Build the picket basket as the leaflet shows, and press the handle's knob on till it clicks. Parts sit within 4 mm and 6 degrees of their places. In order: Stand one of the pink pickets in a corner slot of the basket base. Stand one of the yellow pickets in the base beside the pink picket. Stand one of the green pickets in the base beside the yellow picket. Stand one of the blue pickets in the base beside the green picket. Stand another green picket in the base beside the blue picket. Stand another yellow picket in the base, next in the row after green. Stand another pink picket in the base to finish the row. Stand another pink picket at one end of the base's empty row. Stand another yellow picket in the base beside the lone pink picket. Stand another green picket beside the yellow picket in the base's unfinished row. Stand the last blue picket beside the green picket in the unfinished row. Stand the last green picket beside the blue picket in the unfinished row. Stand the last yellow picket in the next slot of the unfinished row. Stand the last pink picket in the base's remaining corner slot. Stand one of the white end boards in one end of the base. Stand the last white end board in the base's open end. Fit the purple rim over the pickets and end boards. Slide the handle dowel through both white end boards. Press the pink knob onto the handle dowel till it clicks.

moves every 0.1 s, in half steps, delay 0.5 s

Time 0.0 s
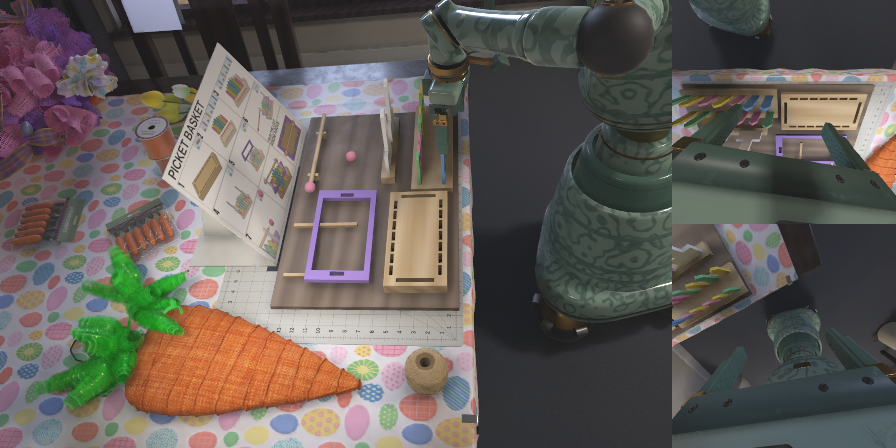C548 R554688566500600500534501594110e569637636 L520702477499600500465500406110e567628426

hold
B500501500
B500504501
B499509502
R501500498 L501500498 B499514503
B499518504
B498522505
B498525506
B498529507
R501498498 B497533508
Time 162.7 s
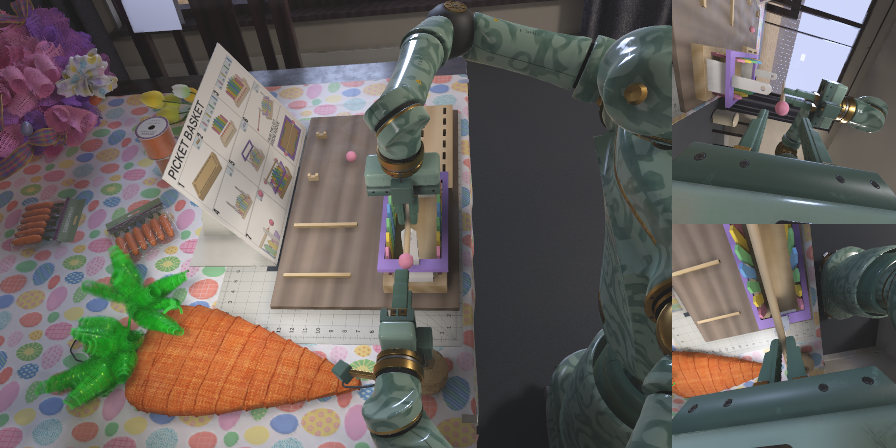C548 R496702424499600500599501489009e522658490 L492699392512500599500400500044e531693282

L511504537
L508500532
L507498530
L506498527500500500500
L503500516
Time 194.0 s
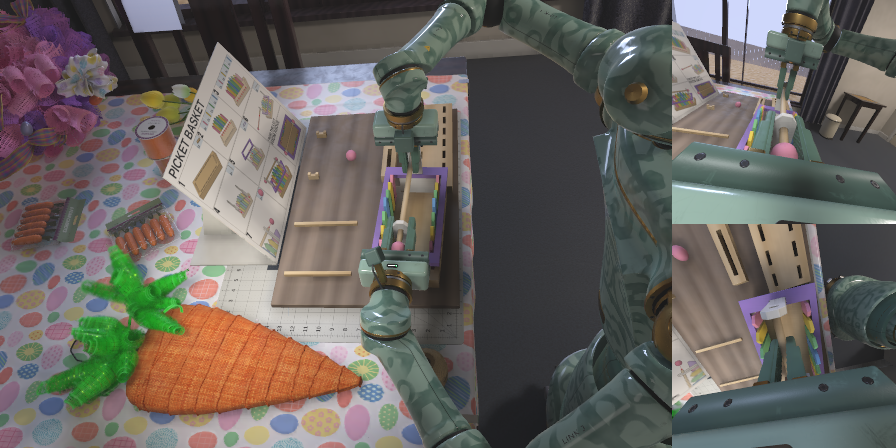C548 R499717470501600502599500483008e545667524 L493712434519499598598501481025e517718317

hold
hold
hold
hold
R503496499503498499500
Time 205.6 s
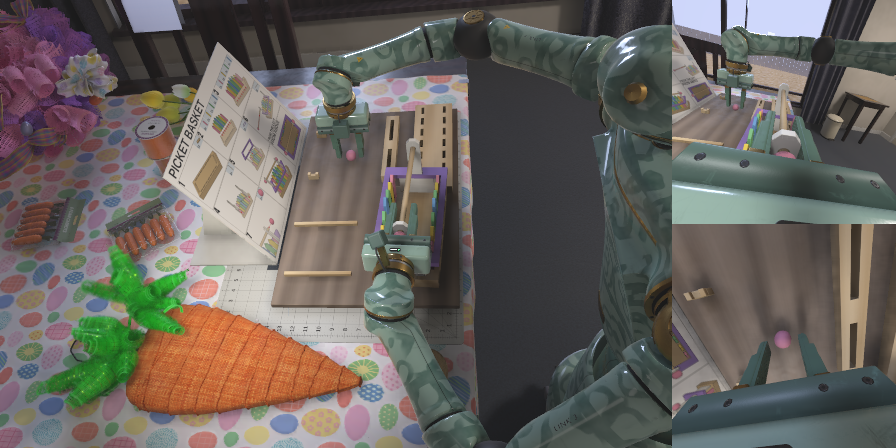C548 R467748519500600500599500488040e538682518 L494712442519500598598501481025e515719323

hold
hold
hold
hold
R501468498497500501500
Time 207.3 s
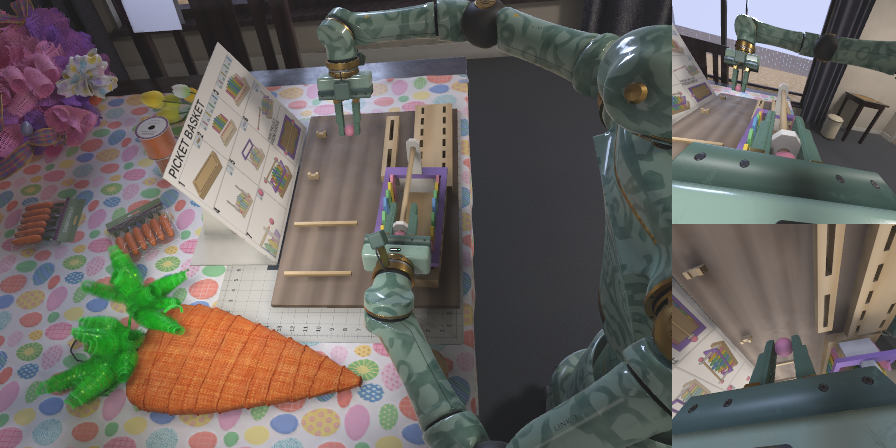C548 R469729516493590458599501487022e543678523 L494712442519499598598501481025e515719323

R561474468447500507500
R578478463447500507500
R590480459447502507500
R592480457452500505500
R582484456458500505500
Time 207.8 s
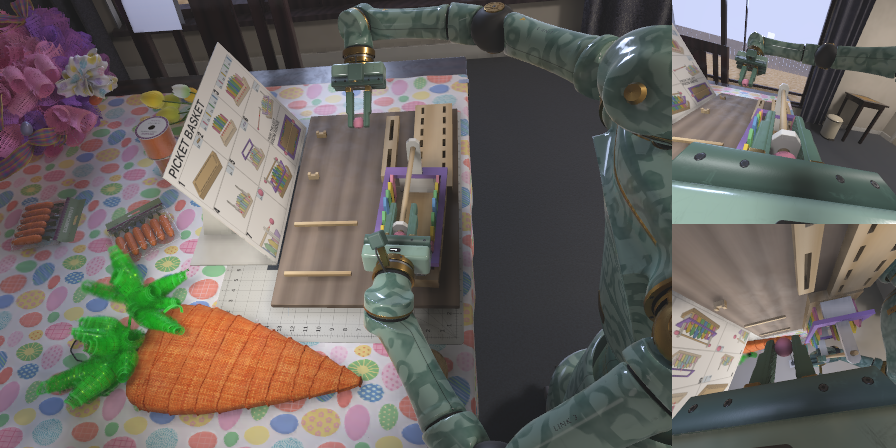C548 R476721511487558420599501485022e549685527 L494712442519499598598501481025e515719323

R553490455472500503500
R527496456485498501500
R510498470
hold
hold
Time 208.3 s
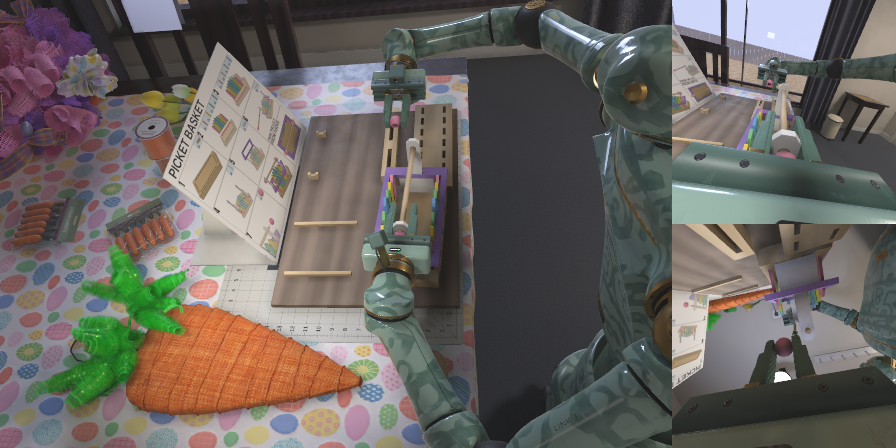C548 R496715501483513402599501483022e573692537 L494712442519500598598501481025e515719323

hold
R499500485500504500500
R494500473502506501500
R494500475
R496500480
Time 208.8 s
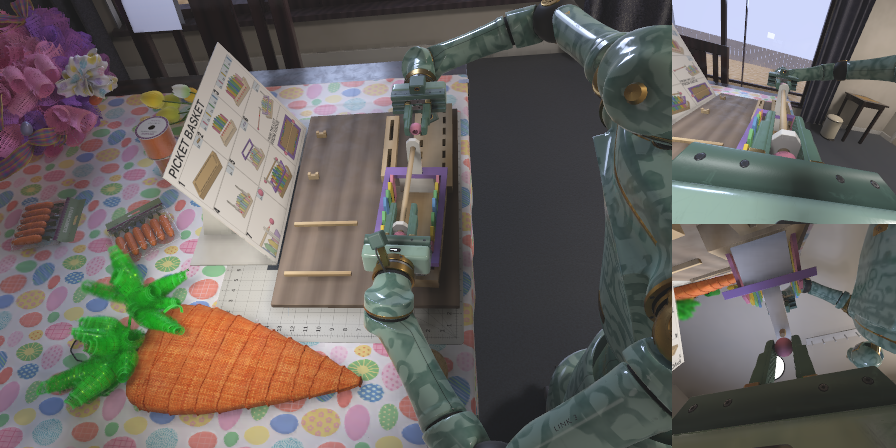C548 R503713493484499401599500484022e580692538 L494712442519499598598501481025e515719323

R499500483
R499498485
R499498485 L501498504
R499498485 L501500509
R498500487 L503498509
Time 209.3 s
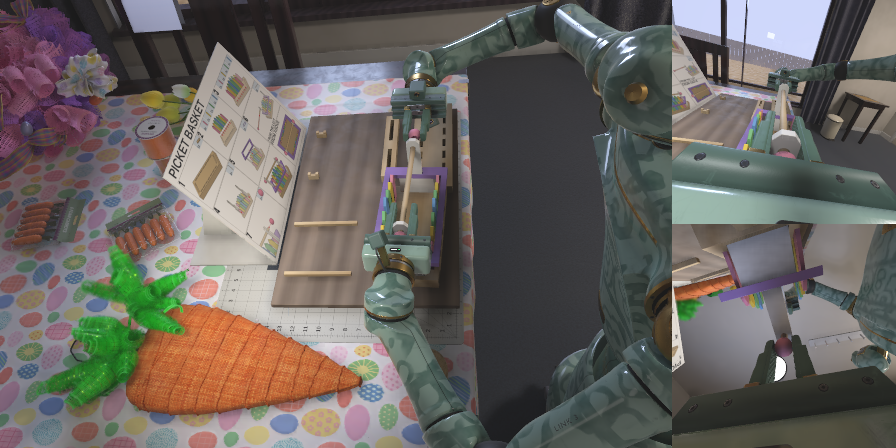C548 R502714488481500402598500481022e581692538 L494712442519499598598501481025e515719323

R499500485499500502500e496496501 L504498512
R498498480 L505498516
R497498478 L508498520
R499500478 L508498520
hold
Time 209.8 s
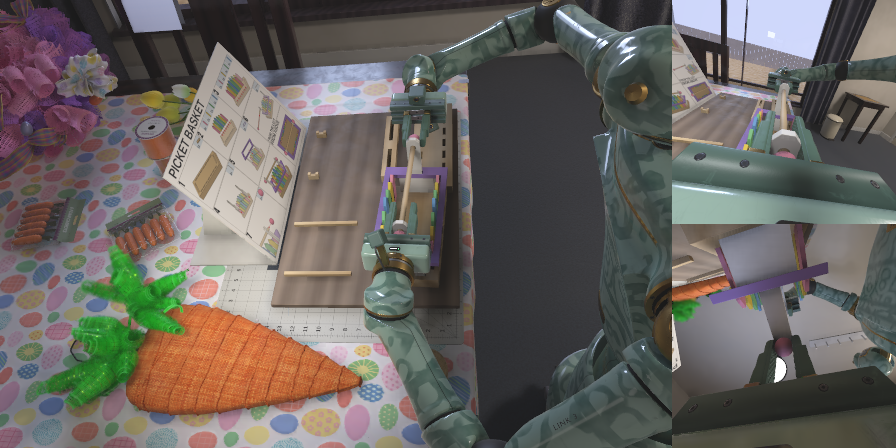C548 R502714485481500402598500481022e581692538 L494712443519500598598501481025e515718324

hold
hold
R499498489 L506498513
R502498494 L506498506
R502500501 L504498501
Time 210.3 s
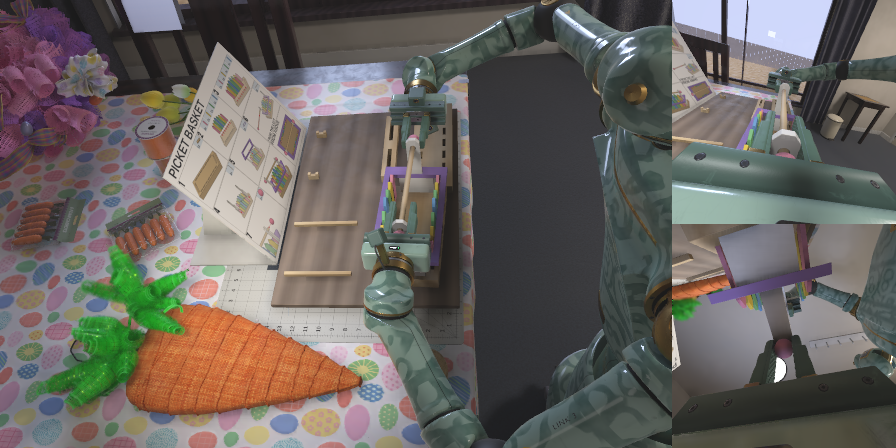C548 R501714484480500402598501480022e581691538 L494712443518500598598500482025e515718324

R503500505 L501498496
L499498491
R501498503 L498500487
hold
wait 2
R502498501 L499500496e496488494
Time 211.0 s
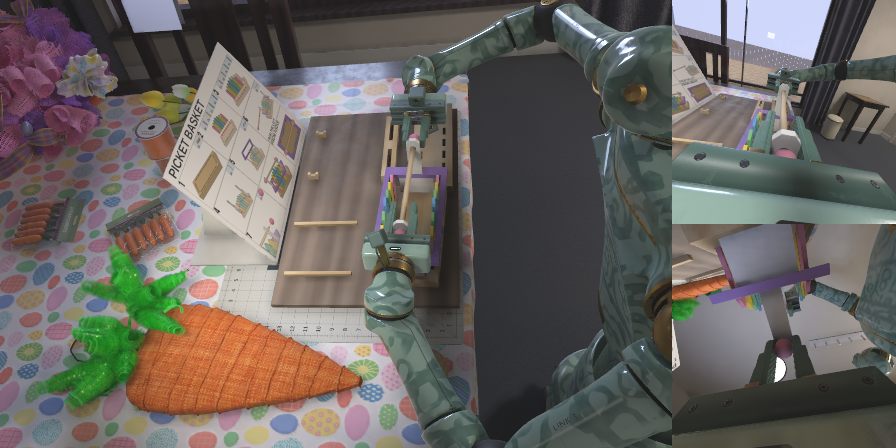C548 R502714484481500402598501481022e580691538 L494712442519499598598501481025e515719324

R501498496 L501500498
R500500494 L500500500
R499500491500500500523 L500500500497500501520
hold
hold
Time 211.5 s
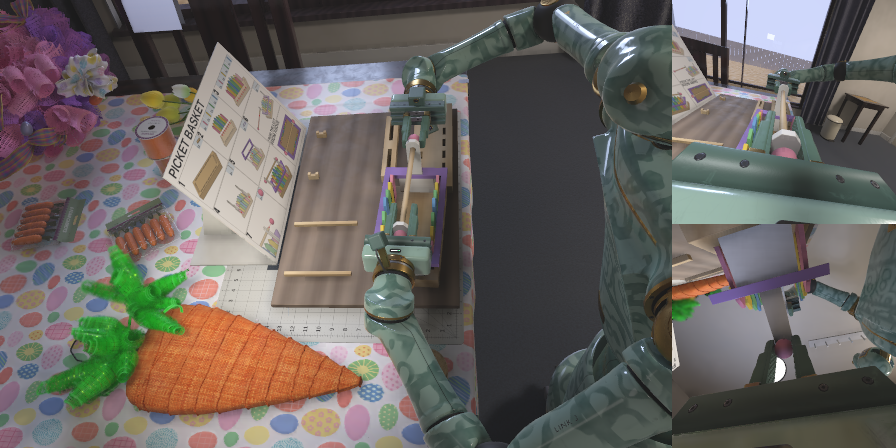C548 R501714484481500402598501481022e580692538 L494712442519498598598501481025e516720323

hold
R503498505 L501498496
R507498530 L498498476
R512496557 L491498451
R516484577 L488500430
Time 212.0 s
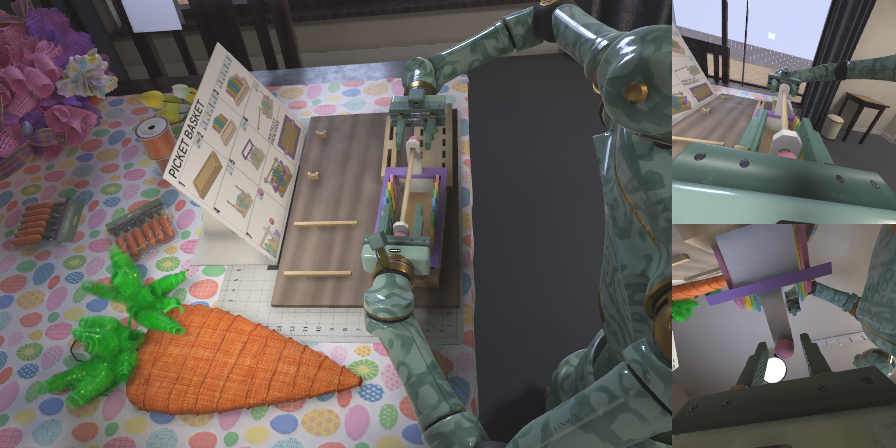C548 R501714483481500402598501481045e580692538 L494712442518499598598501482045e515718323

R517470582 L486500417
R513464568 L484498410
R510468546 L484494410
R505480523 L483480418
R502492507 L486468430
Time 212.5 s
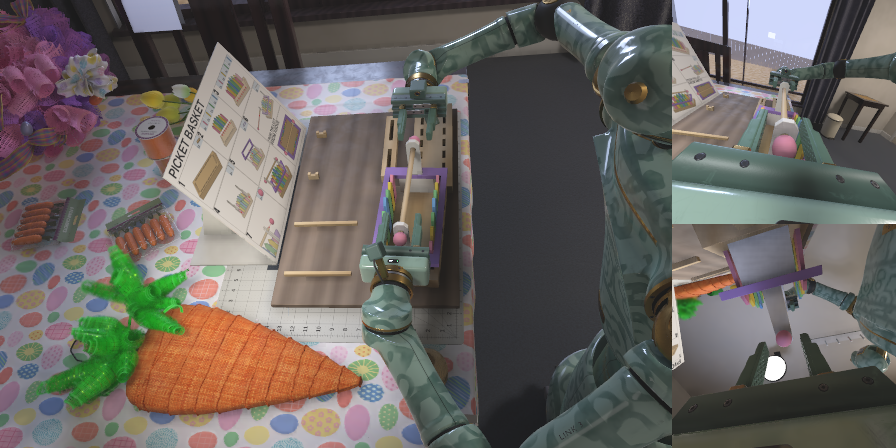C548 R503713491481500402598501481045e581691538 L493712434518500598598502482045e516718318

L490466448
L495472465
L498484482501500498500
hold
hold
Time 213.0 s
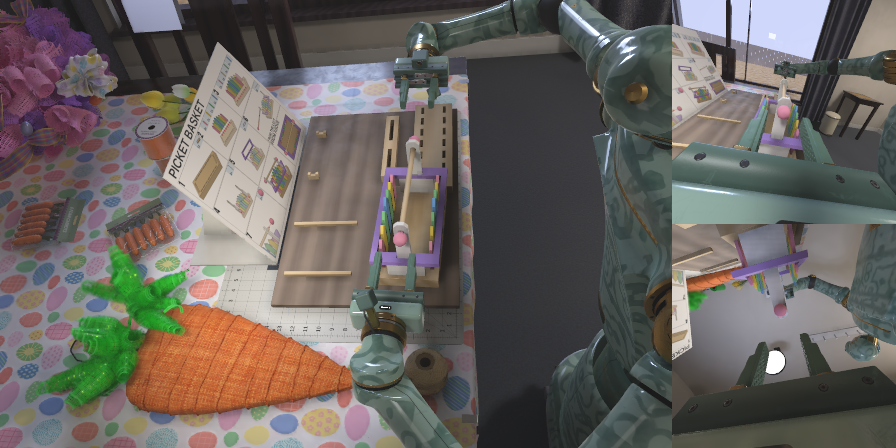C548 R506706505481500402598501481045e583688539 L488709411518500598598502482045e523715302

hold
hold
hold
hold
L501498498
hold
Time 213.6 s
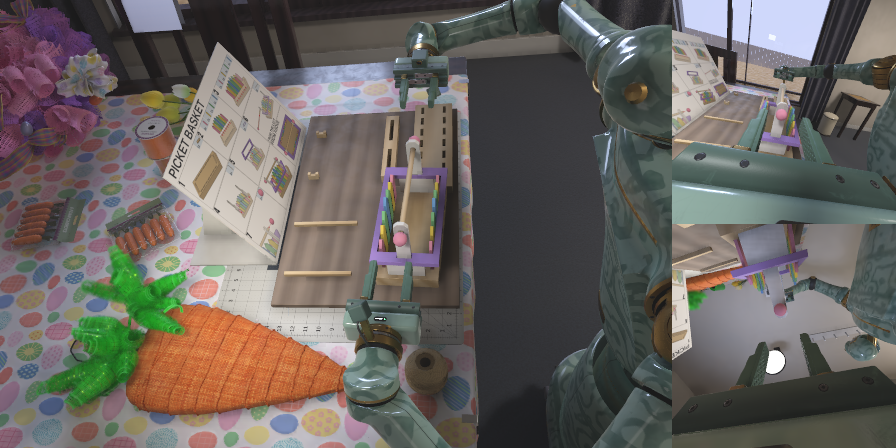C548 R506706505481500402598501481045e583688539 L487705405518499598598501482045e525712297

hold
hold
hold
hold
hold
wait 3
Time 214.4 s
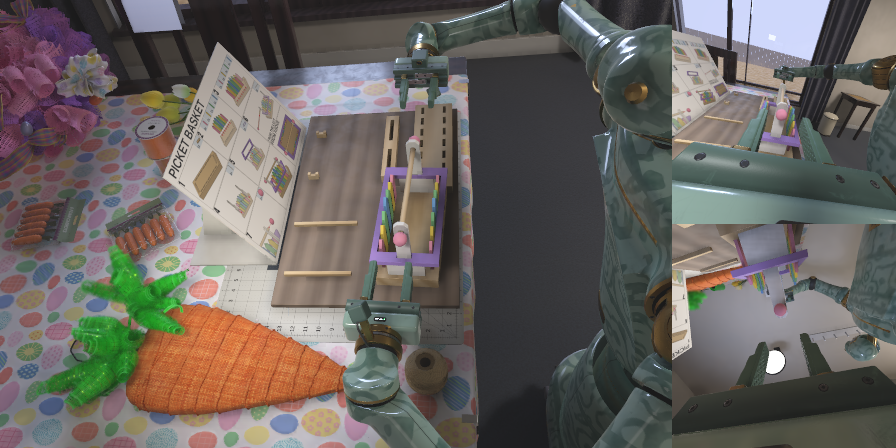C548 R506706505481500402598501481045e583688539 L487705405518499598598501482045e525712297

hold
hold
hold
hold
hold
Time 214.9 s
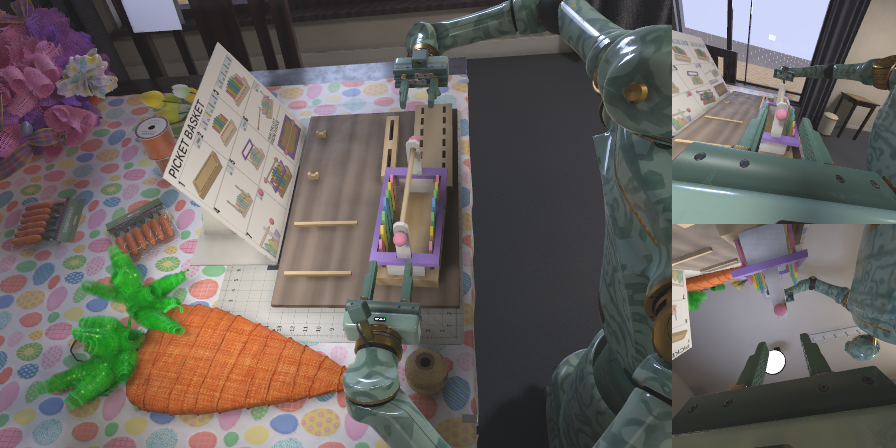C548 R506706505481500402598501481045e583688539 L487705405518499598598501482045e525712297

done
